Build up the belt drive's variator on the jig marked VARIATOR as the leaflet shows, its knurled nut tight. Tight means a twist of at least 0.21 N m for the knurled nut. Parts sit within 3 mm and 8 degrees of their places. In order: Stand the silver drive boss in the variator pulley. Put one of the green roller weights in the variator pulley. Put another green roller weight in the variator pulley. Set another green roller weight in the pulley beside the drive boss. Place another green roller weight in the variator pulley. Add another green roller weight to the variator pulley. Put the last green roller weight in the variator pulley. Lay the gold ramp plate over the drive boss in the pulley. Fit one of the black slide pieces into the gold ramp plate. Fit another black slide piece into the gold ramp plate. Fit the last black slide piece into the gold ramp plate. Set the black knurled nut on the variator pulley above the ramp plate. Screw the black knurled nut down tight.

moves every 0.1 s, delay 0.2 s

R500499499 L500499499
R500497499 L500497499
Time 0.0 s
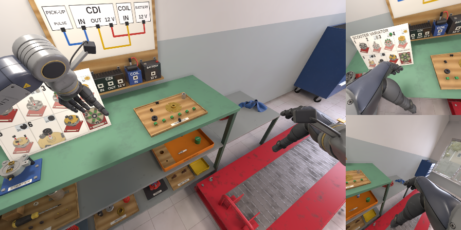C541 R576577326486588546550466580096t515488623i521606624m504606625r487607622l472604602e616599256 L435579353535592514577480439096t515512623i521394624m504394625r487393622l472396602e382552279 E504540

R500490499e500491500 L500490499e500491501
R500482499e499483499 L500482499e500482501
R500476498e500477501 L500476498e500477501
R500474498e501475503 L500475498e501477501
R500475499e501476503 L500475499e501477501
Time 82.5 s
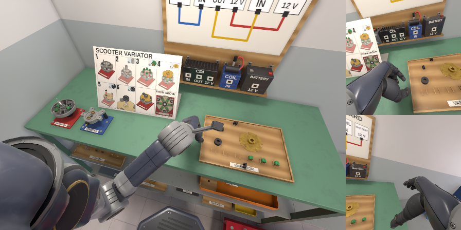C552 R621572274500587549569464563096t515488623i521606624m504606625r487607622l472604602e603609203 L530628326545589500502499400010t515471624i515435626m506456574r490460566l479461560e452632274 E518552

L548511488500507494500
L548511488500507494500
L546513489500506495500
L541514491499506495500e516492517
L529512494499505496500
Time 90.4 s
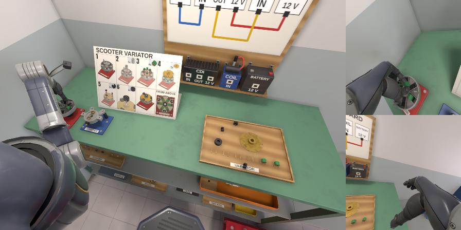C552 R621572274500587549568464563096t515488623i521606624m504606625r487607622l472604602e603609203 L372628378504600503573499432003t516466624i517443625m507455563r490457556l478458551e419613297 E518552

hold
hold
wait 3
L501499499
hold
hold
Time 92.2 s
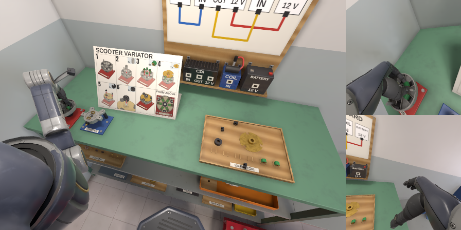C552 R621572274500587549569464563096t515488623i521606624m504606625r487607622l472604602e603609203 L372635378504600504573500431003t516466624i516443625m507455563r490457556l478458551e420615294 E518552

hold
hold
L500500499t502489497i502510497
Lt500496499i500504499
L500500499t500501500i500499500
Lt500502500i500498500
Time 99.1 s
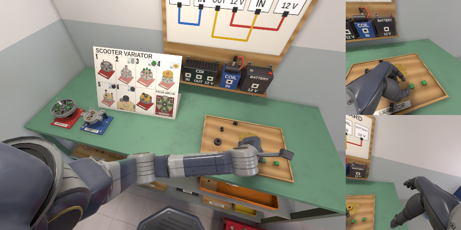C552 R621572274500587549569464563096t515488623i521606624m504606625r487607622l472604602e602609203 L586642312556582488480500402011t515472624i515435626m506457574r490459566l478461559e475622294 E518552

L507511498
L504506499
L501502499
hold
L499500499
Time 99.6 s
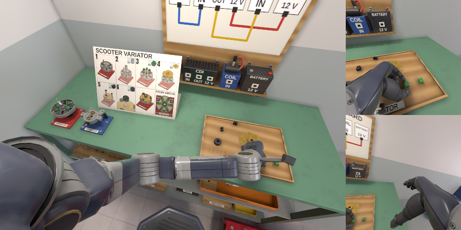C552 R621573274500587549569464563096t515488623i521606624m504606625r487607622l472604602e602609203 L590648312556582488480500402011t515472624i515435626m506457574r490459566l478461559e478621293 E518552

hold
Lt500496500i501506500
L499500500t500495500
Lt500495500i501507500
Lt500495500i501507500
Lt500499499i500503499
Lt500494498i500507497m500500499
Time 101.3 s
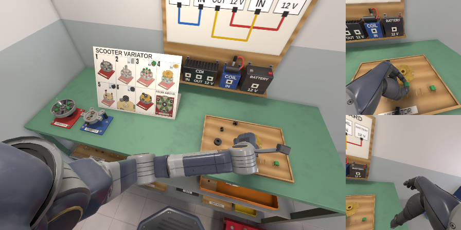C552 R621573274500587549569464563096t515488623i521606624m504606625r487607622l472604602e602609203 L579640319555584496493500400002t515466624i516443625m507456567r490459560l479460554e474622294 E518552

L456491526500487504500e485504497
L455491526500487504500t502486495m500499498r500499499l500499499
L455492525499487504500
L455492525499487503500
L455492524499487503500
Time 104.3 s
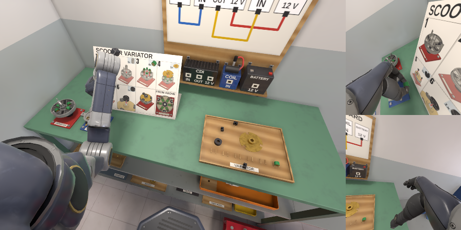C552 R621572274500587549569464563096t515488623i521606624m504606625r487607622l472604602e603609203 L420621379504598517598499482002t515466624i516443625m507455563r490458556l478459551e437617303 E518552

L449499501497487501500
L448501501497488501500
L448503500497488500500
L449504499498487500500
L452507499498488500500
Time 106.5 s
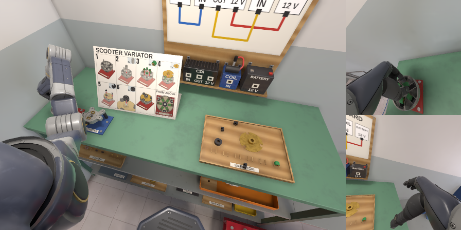C552 R621572274500587549569464563096t515488623i521606624m504606625r487607622l472604602e603609202 L365629380498600505596500529002t515466624i516443625m507455563r490458556l478459551e420597314 E518552

L500511499
L500510499
L500507499
L500504499
hold
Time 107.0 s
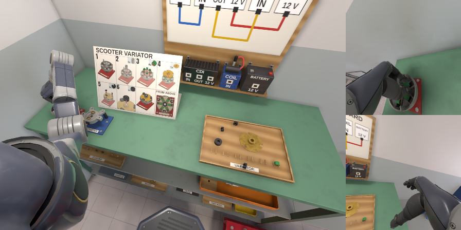C552 R621572274500587549569464563096t515488623i521606624m504606625r487607622l472604602e603609202 L365634380498600505596500529002t516466624i516443625m507455563r490457556l478459551e421599313 E518552

hold
hold
L500500499t500493498i501507498
Lt500501500i500501500
L500500499t500501500i500498500
Lt500503500i500497500
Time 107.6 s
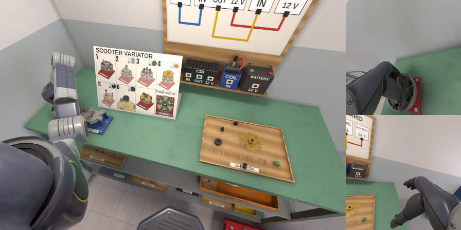C552 R621572274500587549569464563096t515488623i521606624m504606625r487607622l472604602e603609202 L365636380498600505596500528003t516467624i516442626m507455563r490457556l478459551e421599313 E518552

Lt500503500i499496500
hold
Lt500501500i499497500m500501504r500501504l500501502
Ll501502505
Lm500502505r500503504l500501504
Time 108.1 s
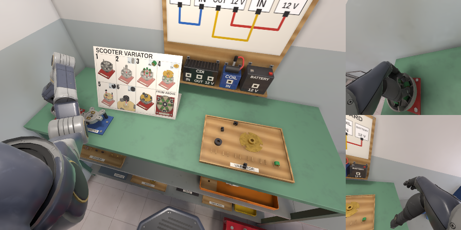C552 R621572274500587549569464563096t515488623i521606624m504606625r487607622l472604602e603609202 L365636380498600505596500528009t516471624i515438626m507455563r490457556l478459551e421599313 E518552

Lm500500506r500501505
Lr500501505l500500502
L500499499t499501500i500499500m499499504r500500505
L500495499
L502490499m500500502r500500503l500500502
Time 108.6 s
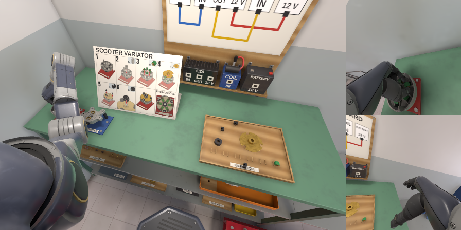C552 R621572274500587549569464563096t515488623i521606624m504606625r487607622l472604602e603609203 L365635380498600505596500528010t516471624i515436626m507457571r490460563l478460557e421599313 E518552

L511481497501504500500m500500502
L523474495502508500500r499500500e503514490
L537478493503510501500r500500499l501501501e507520486
L547486492503512501500
L552492491503513500500
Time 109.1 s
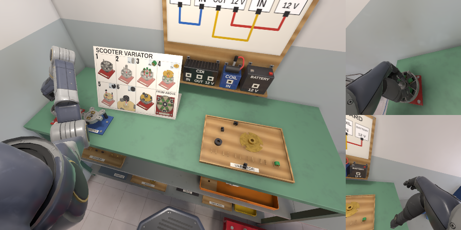C552 R621572274501587549569464563096t515488623i521606624m504606625r487607622l472604602e603609202 L372627379498600507598500521011t515471624i515435626m506457574r490460567l478460559e422602311 E518552

L552495491503513500500
L552497491503513499500
L552498490503512499500
L552498490503512499500
L551499490503513499500e513514486
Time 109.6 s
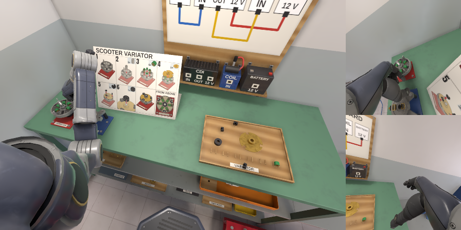C552 R621573274500587549569464563096t515488623i521606624m504606625r487607622l472604602e603610203 L401623375500599514600500497011t515472624i515435626m506457574r490460566l479461559e431615302 E518552

L551500489503513499500e512513486
L551500488503513499500e513511487
L551501488503513499500e513510487
L550501488503512498500e513508488
L550501488503512498500e512507489
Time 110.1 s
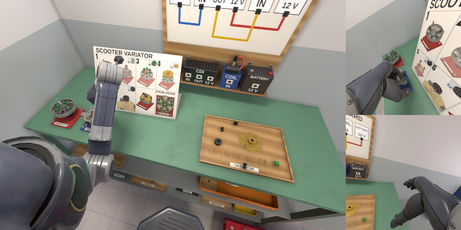C552 R621572274500587549569464563096t515488623i521606624m504606625r487607622l472604602e603609203 L430623369505598520596500472011t515472624i515435626m506457574r490460566l479461559e439623294 E518552

L550502487503513498500e511507490
L549502486503513498500e510506490
L549502486503513498500
L549503486503513498500
L549503486502512498500
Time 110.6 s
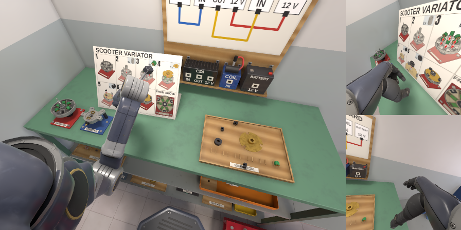C552 R621572274500587549569464563096t515488623i521606624m504606625r487607622l472604602e603609203 L459623362513596524587500450011t515472624i515435626m506457574r490460566l479461559e445627288 E518552

L549502485502512497500
L549503484502513497500
L548503484503513497500
L548503483503513497500e505500500
L548504483502513497500
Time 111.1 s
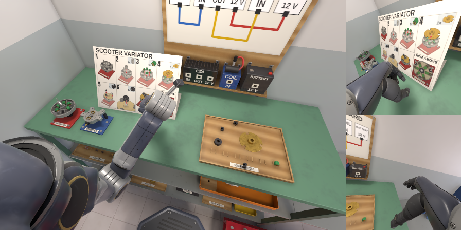C552 R621572274500587549569464563096t515488623i521606624m504606625r487607622l472604602e602609203 L487625354523594524572500431011t515472624i515435626m506457574r490460566l479461559e450629285 E518552

L547504483502513497500
L547504482502513497500
L547503482502513496500
L547504482501513496500
L547504481501512496500
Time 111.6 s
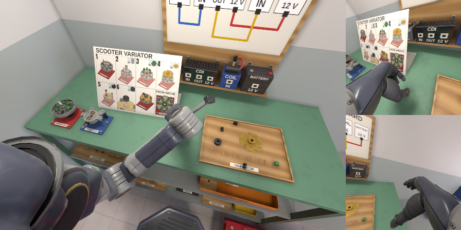C552 R621572274500587549569464563096t515488623i521606624m504606625r487607622l472604602e602609203 L515628345533592521553501415011t515472624i515435626m506457574r490460566l479461559e455629285 E518552

L546504481501512496500e511495510
L546504480502513496500e512494511
L546505480501513497500
L546505480501513497500
L546505480501513496500
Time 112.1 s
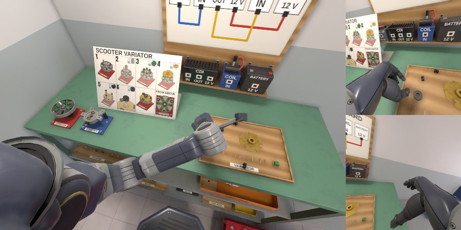C552 R621572274500587549569464563096t515488623i521606624m504606625r487607622l472604602e602609203 L542630334543589514531500405011t515472624i515435626m506457574r490460566l479461559e461626290 E518552

L546505479500513496500
L546505479500513495500
L545506479500513495500e518491507
L545507479500512496500e520489508
L545507480500512496500
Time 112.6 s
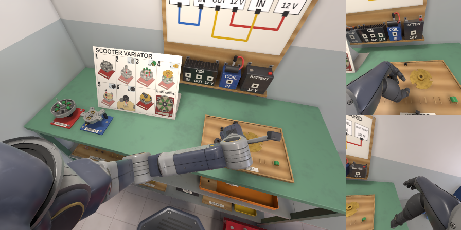C552 R621572274500587549569464563096t515488623i521606624m504606625r487607622l472604602e602609203 L569634322551586503506500400011t515472624i515435626m506457574r490460566l479461559e472623294 E518552

L543508480500513496500
L539508482500512496500
L529507487500508497500
L517506493500505498500
L507503497
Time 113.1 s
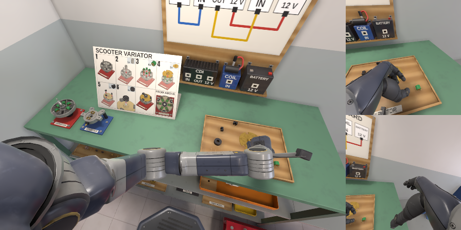C552 R621572274500587549569464563096t515488623i521606624m504606625r487607622l472604602e602609203 L593638311555583491484500401011t515472624i515435626m506457574r490460566l479461559e483617296 E518552

hold
L498499500
hold
hold
hold
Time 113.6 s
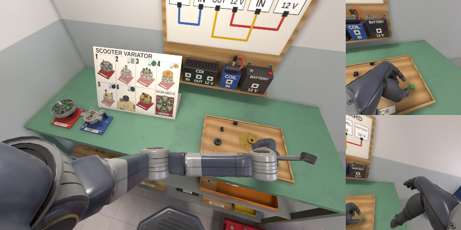C552 R621572274500587549569464563096t515488623i521606624m504606625r487607622l472604602e602609203 L596640310556582489481500402011t515472624i515435626m506457574r490460566l479461559e486616296 E518552

hold
L498499500
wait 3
L503506498
L507512497500501500500
L510514497
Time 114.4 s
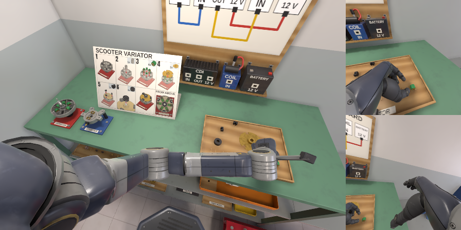C552 R621572274500587549569464563096t515488623i521606624m504606625r487607622l472604602e602609203 L596640310556582489481500402011t515472624i515435626m506457574r490460566l479461559e485616296 E518552

L510514498
L507511498
L504507498e504497501
hold
hold
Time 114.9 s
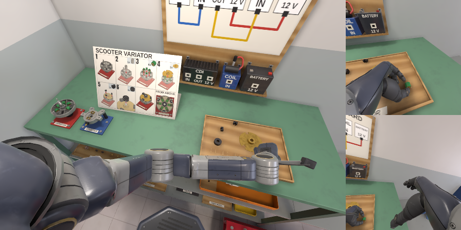C552 R621572274500587549569464563096t515488623i521606624m504606625r487607622l472604602e602609203 L601647309556582488480500402011t515472624i515435626m506457574r490460566l479461559e489615294 E518552

hold
hold
L499500499t500495500i500507500
hold
L499500500i501507499
L499500500t500496500i501507499
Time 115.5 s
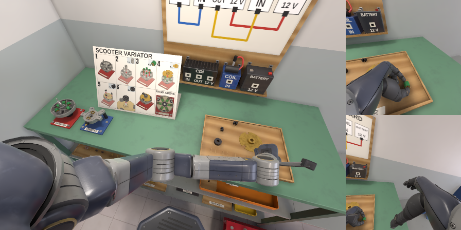C552 R621572274500587549569464563096t515488623i521606624m504606625r487607622l472604602e602609203 L602648309556582488480500402007t515469624i515438626m506457574r490460566l479461559e489614295 E518552

Lt501498499i501505499
Lt501492497i501509497m500500498r500500498l500499499
L499499499t501486495i502513495m500500497r500500497l501500497
L499494499t501485495i502513495m500500497r500500497l501500497
L497488501i502513495m500500497r500500497l501500497
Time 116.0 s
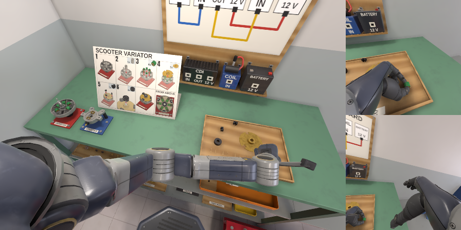C552 R621572274500587549569464563096t515488623i521606624m504606625r487607622l472604602e602609203 L602648309556582488480500402003t515468624i516443625m506456573r490460565l479461559e489614295 E518552

L486478507500495501500m500500497r500500497
L473471514501490503500t502486496m500500497r500500497l500500498
L464473520501489504500m500500497r500500497l500500498
L458479524500488504500e485504507
L455484525500487504500m500500497r500499497l500499498e483504507
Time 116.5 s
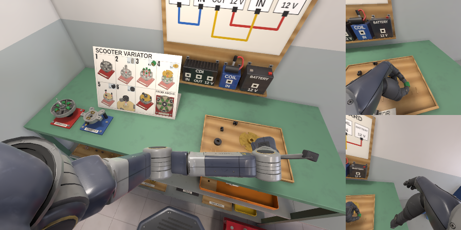C552 R621572274500587549569464563096t515488623i521606624m504606625r487607622l472604602e602609203 L594638313555584494489500401002t515467624i516443625m506456569r491460560l479461555e487615296 E518552

L454486525500487505500
L453488525500487505500m500500497
L453489524500487505500m500500497r499499499l500499499
L453490523499487505500
L452490524499487505500e484503503
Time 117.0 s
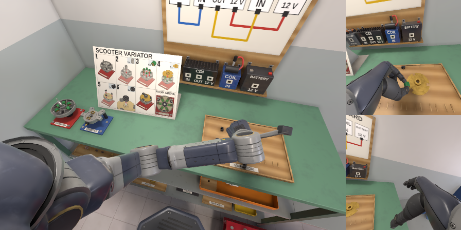C552 R621572274500587549569464563096t515488623i521606624m504606625r487607622l472604602e602609203 L569630328548588507514500401002t515467624i516443625m506456565r491459557l479460552e478618298 E518552

L451492523499487504500m500499499r500498499l500499499e483503504
L451492522499487504500
L451492522498487505500
L451493521498487505500
L450493519498487504500
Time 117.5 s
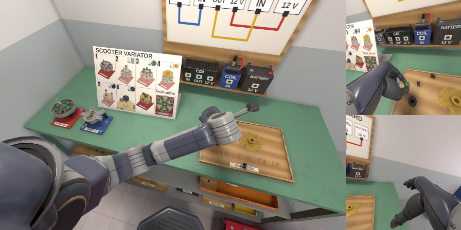C552 R621572274500587549569464563096t515488623i521606624m504606625r487607622l472604602e602609203 L543625341538591515537500407003t515467624i516443625m506455562r490457556l478458551e469620299 E518552

L450493518498488504500
L450494518498488504500e485500503
L449495517498487504500e484499503
L449495516498487504500
L449495515497487504500e493503495
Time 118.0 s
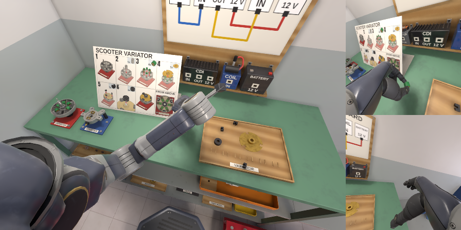C552 R621572274500587549569464563096t515488623i521606624m504606625r487607622l472604602e603609203 L515622352527594519558500419003t515467624i516443625m506455562r490457556l478458551e461622299 E518552

L449494514497487503500e505507488
L449495513497488503500e510508486
L449497511497488504500e508505490
L448497511497487503500e505502496
L447497510497487503500e502500500
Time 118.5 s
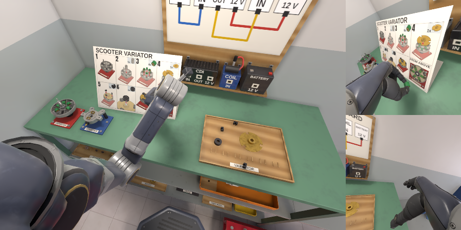C552 R621572274500587549569464563096t515488623i521606624m504606625r487607622l472604602e602609203 L487619360517597518576499435003t515467624i516443625m506455562r490457556l478458551e459624295 E518552

L447497509497487503500e498498504
L447497508497487503500e495496507
L447497507497488502500
L447498507496488502500
L446498506496487502500
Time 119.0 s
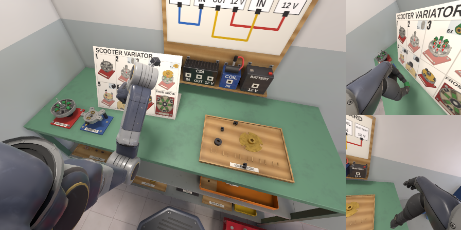C552 R621572274500587549569464563096t515488623i521606624m504606625r487607622l472604602e603609203 L457618365508599515590500456003t515467624i516443625m506455562r490457556l478458551e459624295 E518552

L446499504497487502500
L446500503497487502500
L447500502496488501500
L447500501496488501500
L446501501496487501500
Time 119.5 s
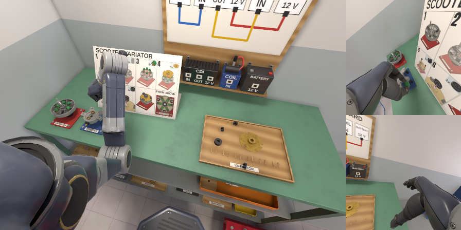C552 R621572274500587549569464563096t515488623i521606624m504606625r487607622l472604602e603609203 L427618368502600508598500479003t515467624i516443625m506455562r490457556l478458551e452621301 E518552

L446502500496487501500
L446503499496488501500
L446503498496488500500
L447505498496487500500
L448507497497487500500
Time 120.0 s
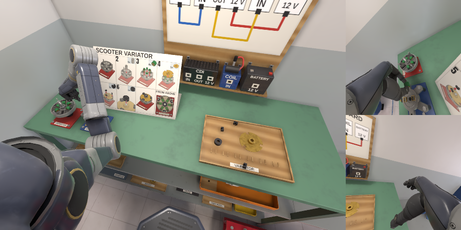C552 R621572274500587549569464563096t515488623i521606624m504606625r487607622l472604602e603609202 L397619368501600499600499503003t515467624i516443625m506455562r490457556l478458551e443615308 E518552

L450511497497488500500
L455515497497489500500
L470515498498492501500
L486513499499495501500
L496507499
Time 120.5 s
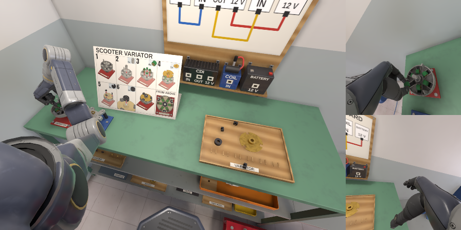C552 R621572274500587549568464563096t515488623i521606624m504606625r487607622l472604602e603609202 L371625366503600492597499526003t515467624i516443625m506455562r490457556l478458551e432605314 E518552

L499502499
L500500499500500500500
hold
hold
hold
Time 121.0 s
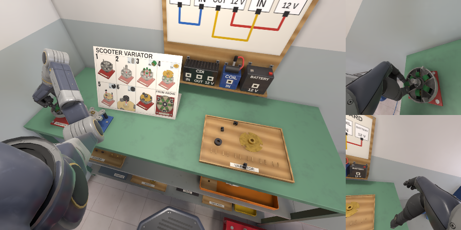C552 R621572274500587549569464563096t515488623i521606624m504606625r487607622l472604602e603609203 L368628366503600492596500529003t515467624i516443625m506455562r490457556l478458551e430604314 E518552

hold
L501499499
L502499499
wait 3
L500502499
L500505499
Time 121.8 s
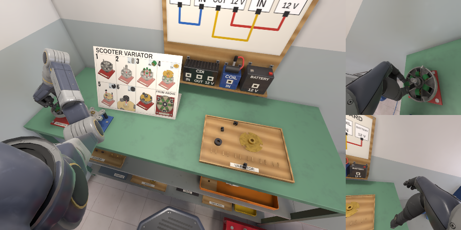C552 R621572274500587549569464563096t515488623i521606624m504606625r487607622l472604602e603609202 L369628366503600492596500529003t515467624i516443625m506455562r490457556l478458551e430604314 E518552

L500508499
L500509499
L500510499t503486495
L500510499
L500507499
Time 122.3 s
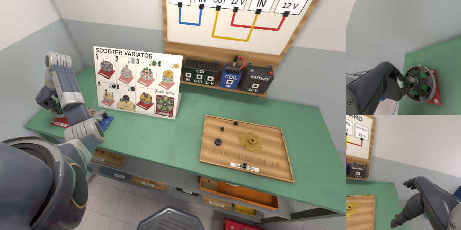C552 R621572274500587549569464563096t515488623i521606624m504606625r487607622l472604602e603609202 L369632366503600492596500529003t515467624i516443625m506455562r490457556l478458551e431605313 E518552

L500504499
L500502499
hold
hold
L500500499t501490497i502510497
